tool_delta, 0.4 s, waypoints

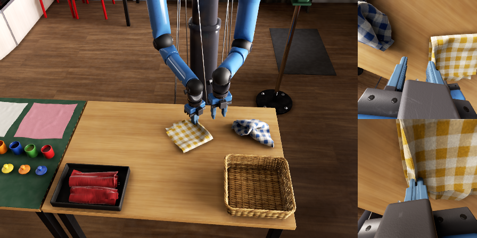R 42 1140 1091, 0 100 -1, -80 -1 -60, 3. L 150 1030 1026, 0 100 0, -96 0 -28, 40. Base. Camera 1156, -2 72 70, 100 3 0

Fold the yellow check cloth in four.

R499499500501500500499 L500500500500500500500 B500500500
